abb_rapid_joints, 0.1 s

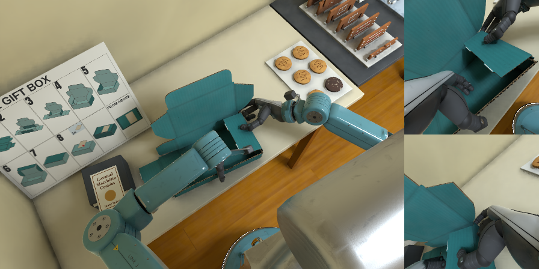R joints 16 31 -27 112 50 -45 86, 474 -68 62, 7 96 -26, 85 -19 -49, 42, tips 17 9 117, 15 87 118, 6 44 74. L joints 64 26 -77 115 46 -95 78, 387 58 32, -37 1 -93, -93 6 37, 66, tips 15 -7 124, 21 -88 126, 4 -87 125. Torso joints 294. Base. Camera 130 179 900, 39 -14 -91, -47 -88 -6
T_ROB_R: MoveAbsJ [15.8,31.0,-27.2,112.4,49.7,-45.2,86.1], vmax, fine, tool0;
T_ROB_R: g_MoveTo 41.5;
T_ROB_R: Set_thumb [17.1,8.6,117.1];
T_ROB_R: Set_index [15.0,86.8,118.0];
T_ROB_R: Set_middle [6.3,43.5,74.1];
T_ROB_L: MoveAbsJ [64.1,26.4,-77.4,115.3,46.4,-95.5,77.7], vmax, fine, tool0;
T_ROB_L: g_MoveTo 65.8;
T_ROB_L: Set_thumb [14.9,-6.8,123.9];
T_ROB_L: Set_index [21.1,-87.8,125.5];
T_ROB_L: Set_middle [3.9,-87.4,124.7];
Set_torso [293.6];
Set_base [0.0,0.0,0.0];

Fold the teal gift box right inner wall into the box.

T_ROB_R: MoveAbsJ [14.6,31.6,-28.2,111.6,50.6,-40.2,81.1], vmax, fine, tool0;
T_ROB_R: g_MoveTo 40.3;
T_ROB_R: Set_thumb [14.8,8.2,117.1];
T_ROB_R: Set_index [14.7,84.9,118.0];
T_ROB_R: Set_middle [6.3,43.6,73.5];
T_ROB_L: MoveAbsJ [63.6,25.8,-78.0,112.9,47.5,-94.8,76.5], vmax, fine, tool0;
T_ROB_L: g_MoveTo 76.6;
T_ROB_L: Set_thumb [14.5,-7.1,123.6];
T_ROB_L: Set_index [24.3,-110.1,121.7];
T_ROB_L: Set_middle [3.9,-87.5,124.6];
Set_torso [292.7];
Set_base [0.0,0.1,0.0];
